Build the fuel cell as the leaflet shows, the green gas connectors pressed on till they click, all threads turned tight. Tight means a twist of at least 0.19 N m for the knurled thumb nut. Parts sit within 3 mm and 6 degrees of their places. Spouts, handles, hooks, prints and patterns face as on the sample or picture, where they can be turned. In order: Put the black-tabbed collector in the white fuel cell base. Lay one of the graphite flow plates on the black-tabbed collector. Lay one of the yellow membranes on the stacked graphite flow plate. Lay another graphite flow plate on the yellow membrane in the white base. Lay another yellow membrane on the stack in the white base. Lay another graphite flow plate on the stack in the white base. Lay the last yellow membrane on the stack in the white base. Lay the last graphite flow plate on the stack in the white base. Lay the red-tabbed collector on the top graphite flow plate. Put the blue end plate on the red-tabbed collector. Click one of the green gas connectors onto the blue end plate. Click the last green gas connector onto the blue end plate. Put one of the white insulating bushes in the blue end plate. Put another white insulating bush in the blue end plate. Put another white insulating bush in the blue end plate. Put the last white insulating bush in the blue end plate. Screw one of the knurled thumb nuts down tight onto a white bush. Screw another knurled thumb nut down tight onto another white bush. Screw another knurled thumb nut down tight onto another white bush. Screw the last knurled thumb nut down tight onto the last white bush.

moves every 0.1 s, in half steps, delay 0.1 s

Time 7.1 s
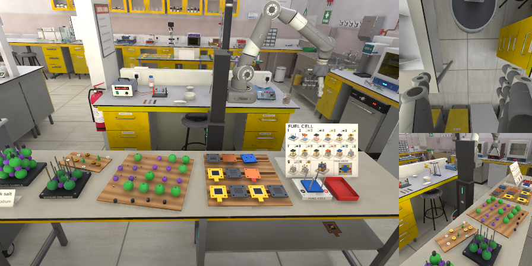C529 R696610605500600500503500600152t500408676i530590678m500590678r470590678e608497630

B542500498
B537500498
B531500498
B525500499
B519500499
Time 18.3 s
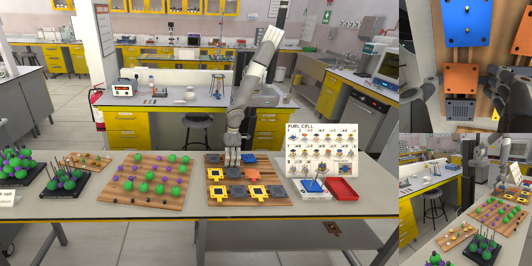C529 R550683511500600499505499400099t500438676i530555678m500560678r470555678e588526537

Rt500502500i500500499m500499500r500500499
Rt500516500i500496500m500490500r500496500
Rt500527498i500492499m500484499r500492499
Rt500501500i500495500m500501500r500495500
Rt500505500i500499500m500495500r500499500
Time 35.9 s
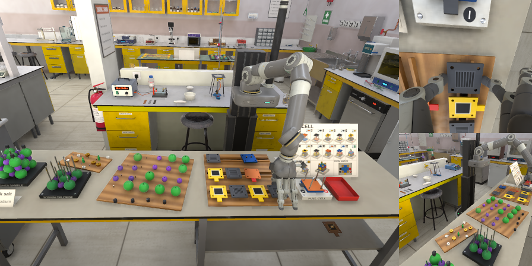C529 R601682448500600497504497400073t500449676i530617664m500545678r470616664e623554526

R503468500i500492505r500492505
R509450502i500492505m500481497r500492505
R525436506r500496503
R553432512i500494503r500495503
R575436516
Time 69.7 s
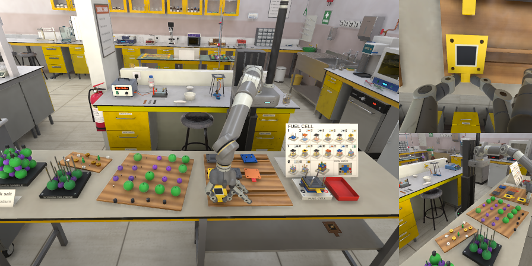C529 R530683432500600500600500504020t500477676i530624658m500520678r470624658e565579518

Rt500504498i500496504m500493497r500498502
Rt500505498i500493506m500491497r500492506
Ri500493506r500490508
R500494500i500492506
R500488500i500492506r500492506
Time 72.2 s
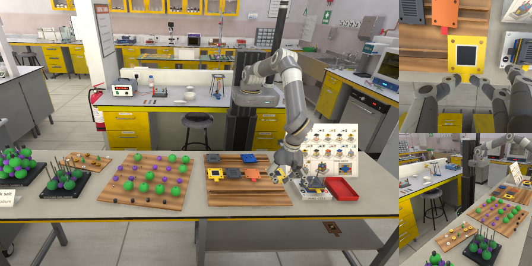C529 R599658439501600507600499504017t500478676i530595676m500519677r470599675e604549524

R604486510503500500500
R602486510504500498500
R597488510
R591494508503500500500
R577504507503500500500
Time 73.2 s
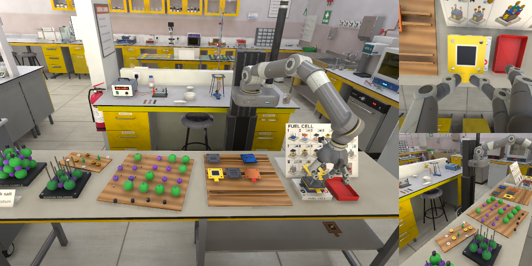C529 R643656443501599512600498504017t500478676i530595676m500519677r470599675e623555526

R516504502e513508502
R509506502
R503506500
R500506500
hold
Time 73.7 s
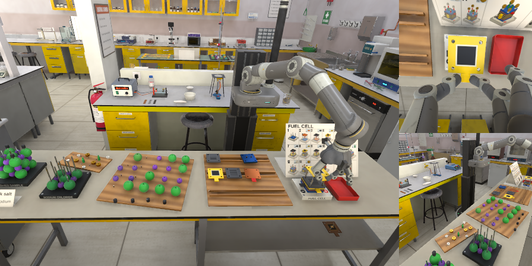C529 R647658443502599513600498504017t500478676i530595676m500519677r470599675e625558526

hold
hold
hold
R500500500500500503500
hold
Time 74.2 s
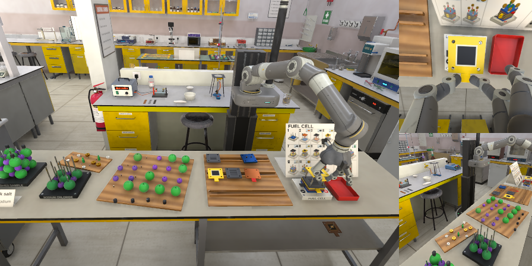C529 R647658443502599513600498504017t500478676i530595676m500519677r470599675e625558526

R500504503499500502500
R499506502499500502500
R500508500
R500510500
R500510500
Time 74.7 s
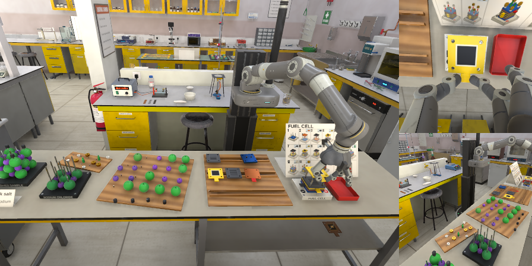C529 R647660444500599512600500504017t500478676i530595676m500519677r470599675e626558526

R500510500
R500508500
R500504500
R500502500
hold
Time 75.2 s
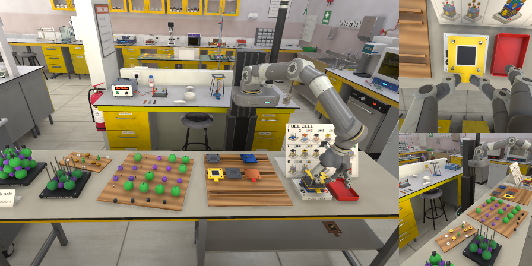C529 R647662443500599513600500504017t500478676i530595676m500519677r470599675e626560525

hold
hold
R499504502
R497508500
R497512500
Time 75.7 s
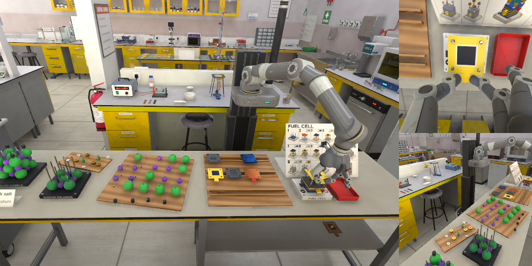C529 R647663444500599512600500504017t500478676i530595676m500519677r470599675e626560525

R500514500
R500516500
R500516500
R500516500
R500516500
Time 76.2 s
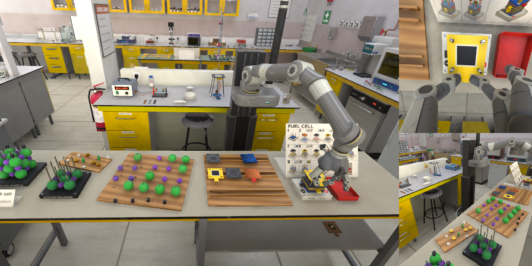C529 R646667444500599513600500504017t500478676i530595676m500519677r470599675e626562525

R500516500
R500516500
R497516500
R497516500
R500514500
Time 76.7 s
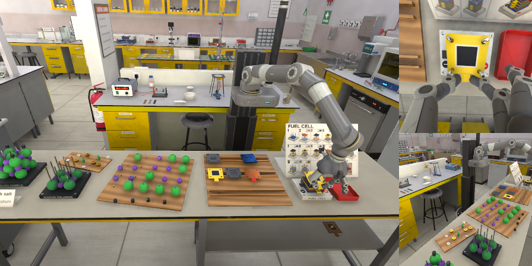C529 R646671444500599513600500504017t500478676i530595676m500519677r470599675e626565524

R500514497
hold
R498504499
hold
hold
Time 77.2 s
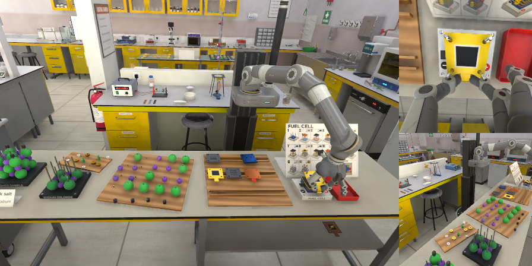C529 R646674444500599513600500504017t500479676i530595676m500519677r470599675e626566523

R500498497t500504499m500495499
R500496497t500501500m500498500
R500488497t500499500m500501500
R500478500t500498500m500502500
R499456502494502501500t500496500m500503500
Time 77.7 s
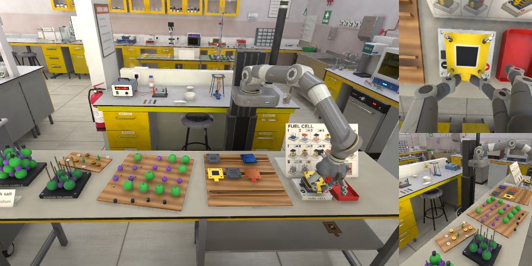C529 R646673444500599513600500504018t500478676i530595676m500520678r470599675e626566524

R500438503490502500500t500495500m500504500
R500424503487500500500t500492500i500514492m500508500r500513492
R500424503487500500500i500519489r500519488
R499440502490500500500i500520488r500519487
R499460502493500500500i500517488r500512491e509468519
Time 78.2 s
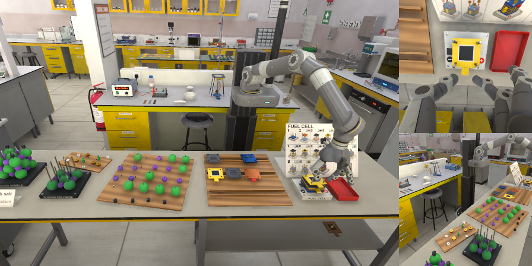C529 R646656444500600503600500503033t500471676i530605671m500527678r470609670e627549530

R500480500i500512491r500506495e507486510
Rt500499500i500508493
Rr500505496
Ri500502498r500505496
R496500502t500496500m500504500r500504496
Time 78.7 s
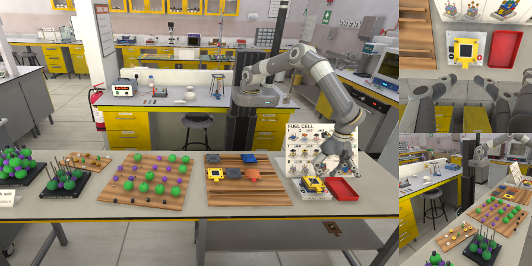C529 R646651444500600500600500503037t500468676i530623658m500529678r470621661e627544533

R482494507500508500500t500488500m500513500
R465490514500518500500t500480500m500520500r500503497
R442496522500528500500t500477500m500523500r500505496
R426510530500534500500m500516500
R417516531500538500500r500503497
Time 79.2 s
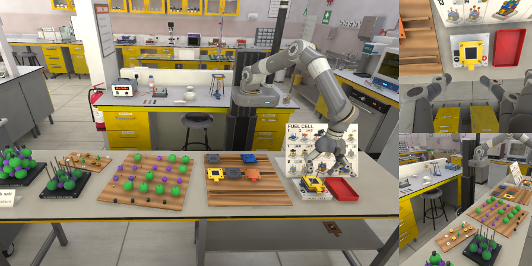C529 R639650447500600500600500490071t500453676i530625657m500547678r470622659e625539535

R417518531500538500500
R419518532500536500500
R417518531500538500500e484480511
R417518531500538500500e487484508
R420518531499536502500e484486505
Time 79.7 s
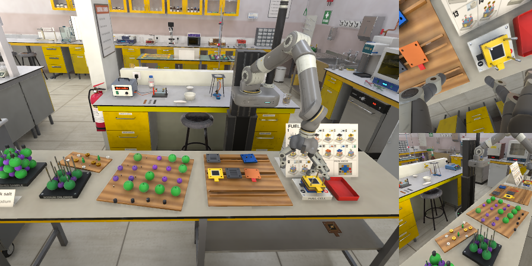C529 R616655455500600499589499455089t500443676i530625657m500555678r470625657e619531538

R417518531499536502500e480488503
R417518531498538499500e477492501
R417518531498538499500
R419520532500536500500
R417518531500538500500
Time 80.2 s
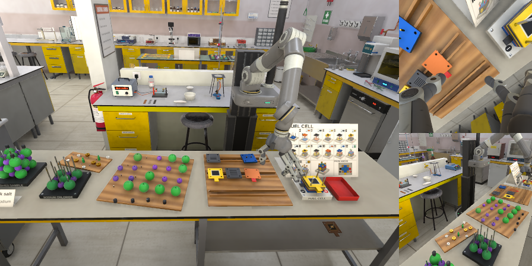C529 R593660464500600497567498426089t500443676i530625657m500555678r470625657e613528539

R420518531500538500500
R419518529500536500500
R417518531500538500500
R419520532498538499500e472506487
R422522532498536499500e471510486
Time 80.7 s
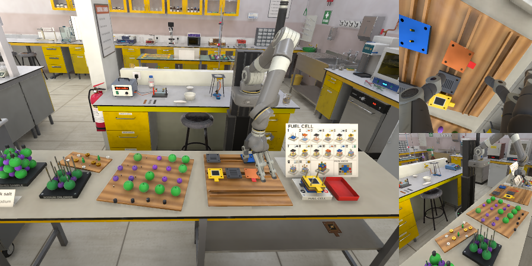C529 R570665473500600497535498406089t500443676i530625657m500555678r470625657e605528537

R427526528500534500500e469516485
R438530524500530500500e471520481
R462528514498520499500e482518484
R486522505500510500500e491514488
R497512500500504500500e498508493
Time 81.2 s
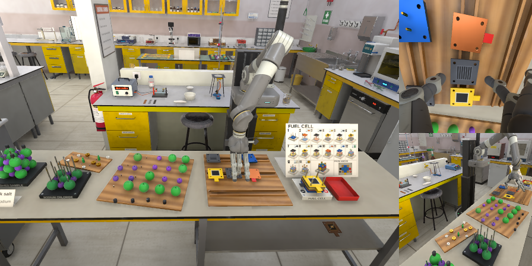C529 R552673479501600496506496400089t500443676i530625657m500555678r470625657e597532533

R500504500e501504498
R499502502e502500501
R500500500
hold
hold
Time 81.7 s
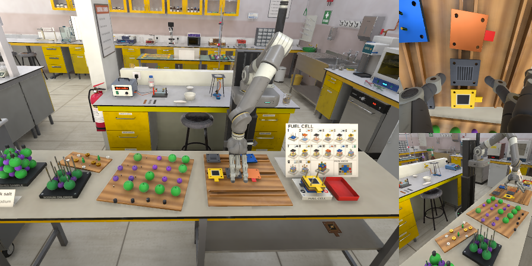C529 R552675479501600496504496400089t500443676i530625657m500555678r470625657e597533532

R500520500
R500540500
R500538500
R500526500
R500512500
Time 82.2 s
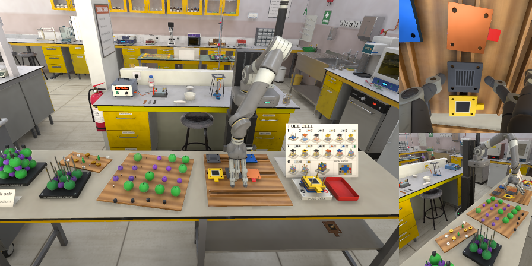C529 R552682479500600497505497400089t500443676i530625657m500555678r470625657e596537529

hold
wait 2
Rt500508500m500492500
Rt500512500m500488500
Rm500488500
Rt500499500m500488500
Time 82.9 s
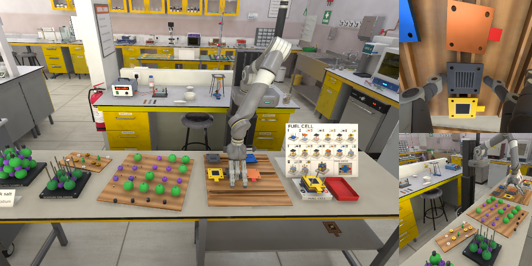C529 R552683479501600496505496400079t500447676i530625657m500550678r470625657e595538528

Rt500501499i500499501m500495499r500499501
Rt500507499i500494505m500489498r500494505
Rt500514498i500493506m500485497r500493506
Rt500514498i500492506m500484497r500493506
R499494502t500515498i500492506m500482497r500492506
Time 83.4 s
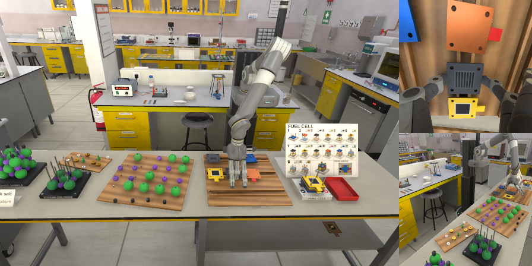C529 R552683479501600496505496400073t500449676i530621660m500545678r470621660e595538528

R499482502i500492506r500492506
R506464499t500514499i500492505r500492506
R518444496i500492505r500492505
R543438489i500492505r500492505
R576448481i500492505m500481497r500492505
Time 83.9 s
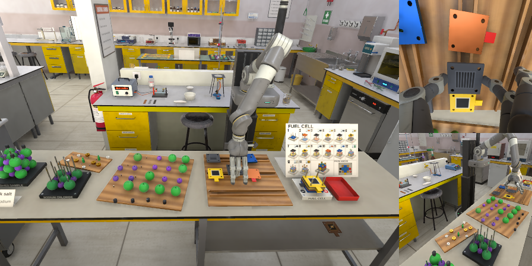C529 R553675479501600496505496400072t500450676i530609669m500546678r470610669e597533532

R597462477i500492505r500492505
R605474476i500491504e572494521
R606478474
R606480474
R605480473
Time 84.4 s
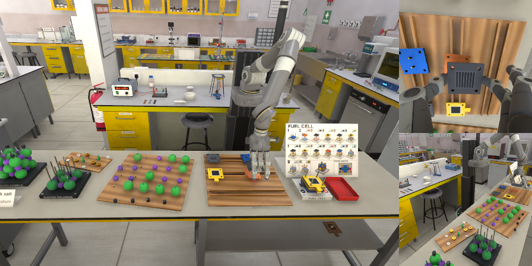C529 R579665473500600496504496400072t500450676i530596675m500546678r470599675e615529539

R605480476
R606478474500500500500
R605478476e554514518
R605480476e553516516
R605480476e547518514
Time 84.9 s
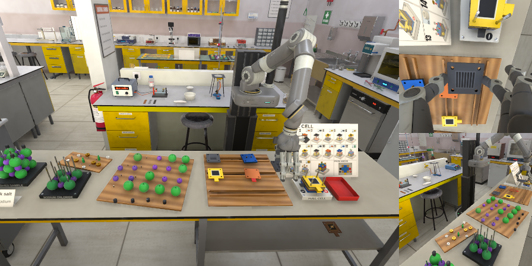C529 R609659466500600497504497400072t500450676i530595676m500546678r470599675e630530544

R605480473
R605482476
R599486476
R585496479
R561506485
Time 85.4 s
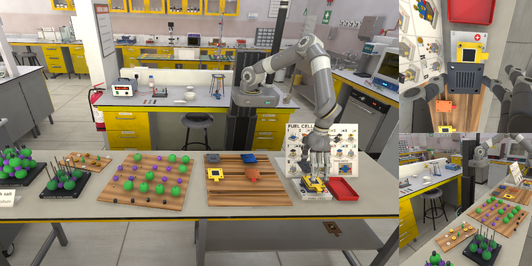C529 R638654459500600497504497400072t500450676i530595676m500546678r470599675e641536547

R526514495
R503514500
R497508500
R498504499
hold
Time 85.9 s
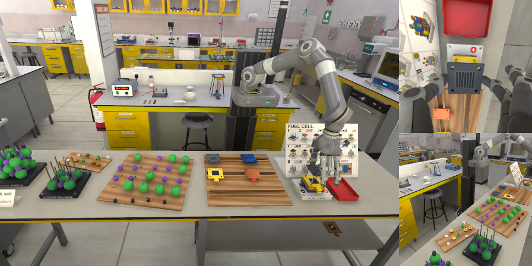C529 R646657457500600497505497400072t500450676i530595676m500546678r470599675e644540546

hold
hold
R499504502
R499510502
R500514500
R500514500
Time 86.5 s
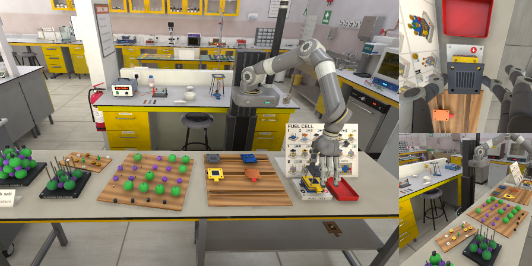C529 R646658457500600497504497400072t500450676i530595676m500546678r470599675e644541546

R500512500
R499508502
R499504502
hold
R500500500
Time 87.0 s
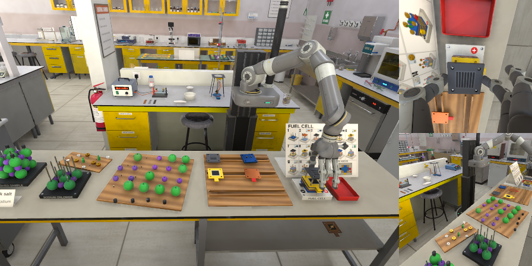C529 R646661457500600496505496400072t500450676i530595676m500546678r470599675e644542545

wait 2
R500504500
R500512500
R500518500e508512496
R498522499e508514496
R500526500
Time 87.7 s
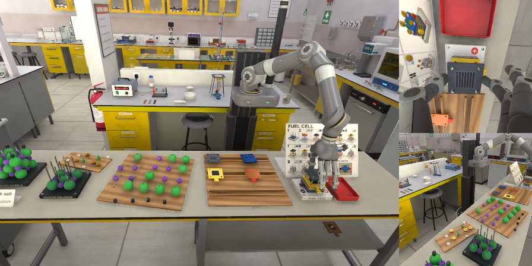C529 R646664457500600497504497400072t500450676i530595676m500546678r470599675e645544544

R500530500
R500526500
R500518500
hold
hold
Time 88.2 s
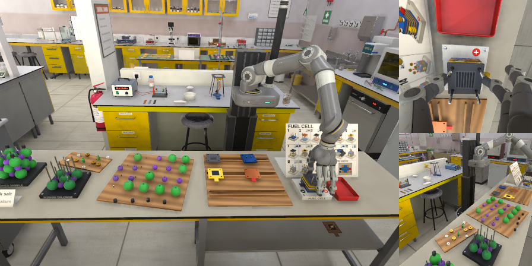C529 R646671457500600497505497400072t500450676i530595676m500546678r470599675e646548542

hold
hold
hold
Rt500507500m500490499
Rt500499500m500499500
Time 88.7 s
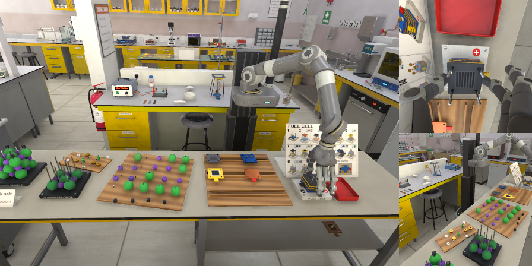C529 R646671457500600496505496400072t500450676i530595676m500546678r470599675e646548542

R499496502t500499500m500501500
Rt500497500m500503500
R498496499t500497500m500503500
R498496499t500493500i500508496m500508500r500507496
Rt500495500i500516492m500508500r500514491
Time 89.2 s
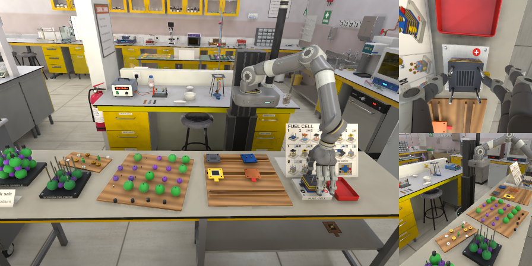C529 R646670457500600496505496400078t500447676i530595676m500549678r470599675e646548543

R500498500i500522487m500505500r500519488
Ri500519488r500518487
Ri500514490r500513490
Ri500508493
Rr500504497
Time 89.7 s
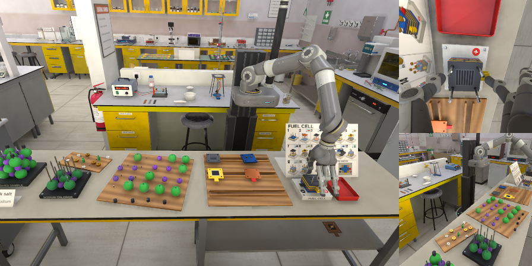C529 R646670457500600496504496400089t500443676i530621661m500555678r470621661e646547543

Rt500498500i500503497m500502500r500502498
R500498500
R500496500i500505496r500502498
R500490500i500505496
R499484502
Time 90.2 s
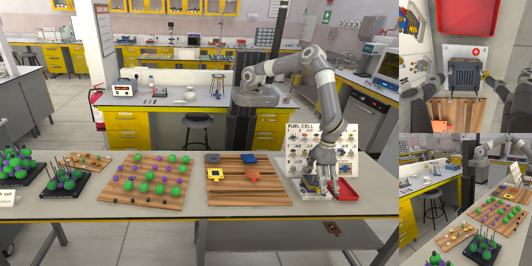C529 R646670457500600496505496400092t500441676i530621660m500557678r470622659e646547543

R499480502i500501499
R500478500i500501499
R500486500
Ri500502498
hold
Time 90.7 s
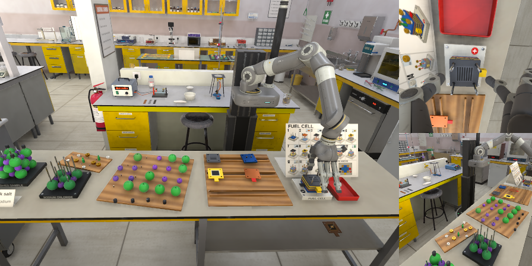C529 R646665457500600496505496400093t500441676i530623659m500557678r470622659e645544544

hold
R500478500t500508500i500502498m500492500r500502498
R494458501500496500500t500511500m500488500
R466452502500482500500t500511500m500488500
R434462506502470501500t500511500m500488500
R412482505502466501500t500511500m500488500e453468493
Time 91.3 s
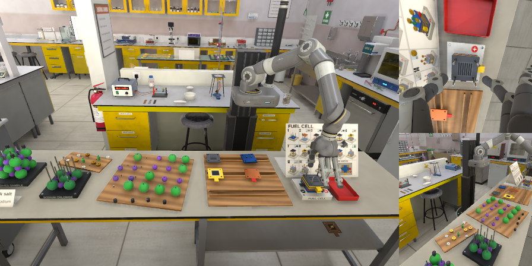C529 R643658457500600496511496401075t500449676i530622659m500547678r470622660e642539546

R401502506502464501500t500511500m500488500e451478486
R400512508502462501500t500512500m500488500e445482480
R401514506502464501500t500512500m500494500e444484478
R400514508502464501500t500505500m500494500e441488479
R400514508502464501500t500505500e440490480
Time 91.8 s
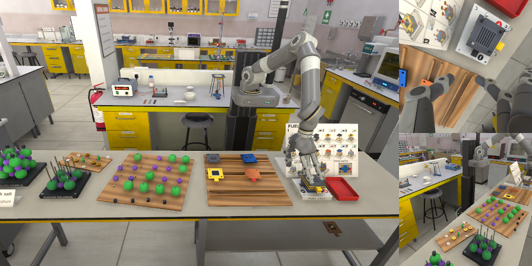C529 R616657459501600497545497411043t500464676i530622659m500531678r470621660e628532541

R401512506500464500500t500503499i500502498m500493499e440492480
R401512506500464500500t500503500i500503497m500499500
R398516507500464503500i500504496r500504496
R400516508500464503500
R401514506502462501500
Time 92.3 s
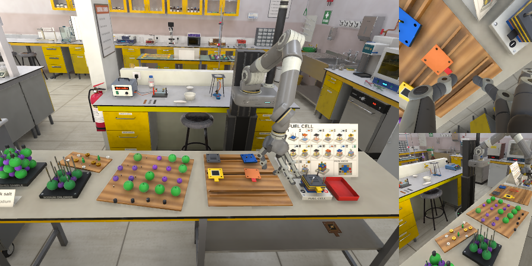C529 R588661461500600498573498432034t500469676i530621660m500527678r470622660e610530536

R400512508502462501500r500503497
R398514507500464500500
R401514506500464500500e436512490
R400514508500464500500
R401514506499464502500r500503497
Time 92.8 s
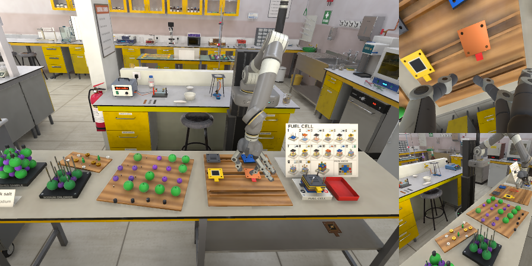C529 R560666463501600499593499463034t500470676i530622660m500528678r470621661e590532532

R401516506500464503500
R402518508502464501500
R416522505500468500500r500503497
R436526505500474500500
R463524503500484500500r500503497
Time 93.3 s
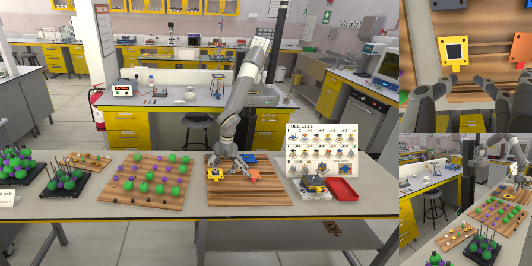C529 R534671465500600500600500496034t500470676i530622660m500528678r470619662e571538531

R487518500r500503497
R500510500499498502500r500503497
R502504501r500503497
R500502500
Rr500505496
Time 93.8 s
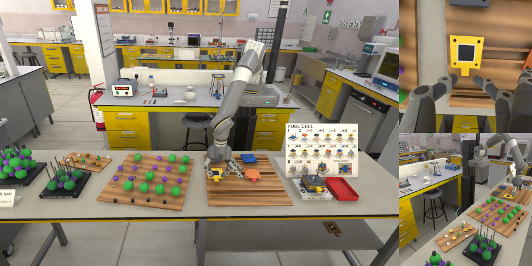C529 R529675465500600500600500504034t500470676i530622660m500528678r470616664e567541530

hold
hold
Rr500505496
R502502501r500505496
R502520501e504512491
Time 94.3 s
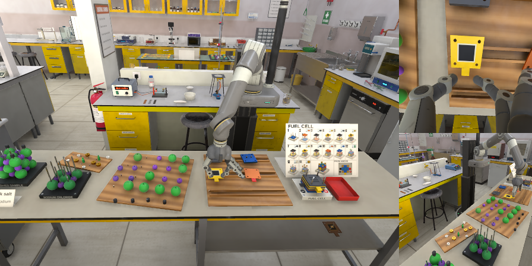C529 R529675465500600500600500504034t500470676i530622660m500528678r470621661e567542530

R502538501
R500538500
R498526499
R500510500
R502502501
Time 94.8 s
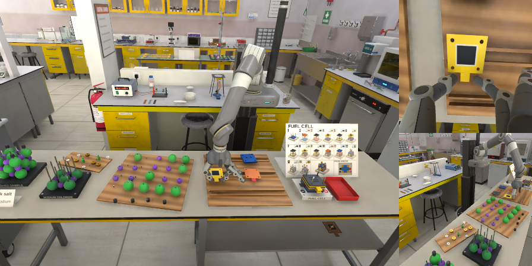C529 R529683465500600500600500504034t500470676i530622660m500528678r470625657e566546527

hold
hold
Rt500505500i500503497m500495500
Rt500508500m500493500
Rt500504499i500502498m500494499r500498502
Rt500503500i500504497m500497500r500500499
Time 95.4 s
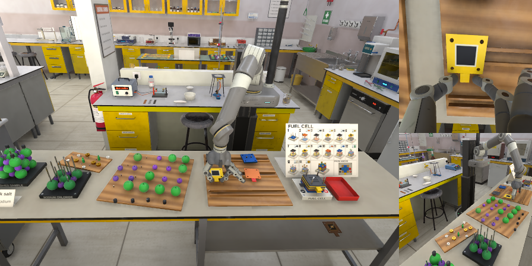C529 R529683465500600500600500504028t500473676i530621660m500524678r470625657e566546527

Rt500505500m500495500
Rr500500499
Rt500505500
Rt500502499i500499501m500496498r500503497
Rt500504498i500494505m500491496r500501500
